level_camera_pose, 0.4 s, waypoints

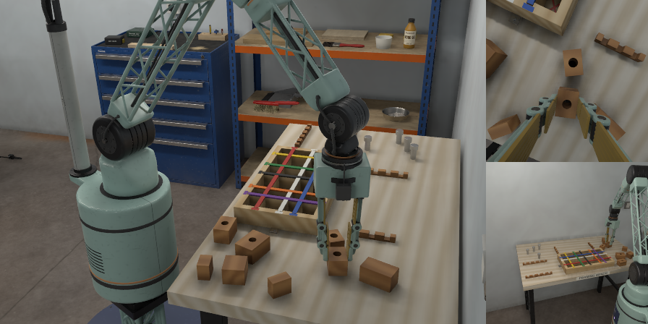R 198 778 1105, 0 100 0, 100 0 -5, 43. Base. Camera 1682, -2 44 90, 100 4 0
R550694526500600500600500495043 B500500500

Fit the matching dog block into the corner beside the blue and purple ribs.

R548679534500600500600500491034
